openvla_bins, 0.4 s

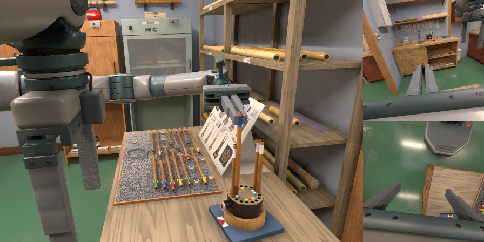R -133 118 331, 3 95 31, -14 -31 94, 128. L 136 -7 584, 6 48 -88, -100 5 -5, 9. Base. Camera 489, -3 -95 -31

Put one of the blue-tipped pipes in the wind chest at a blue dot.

128 128 128 128 128 128 255 128 131 129 128 128 128 0 128 128 128
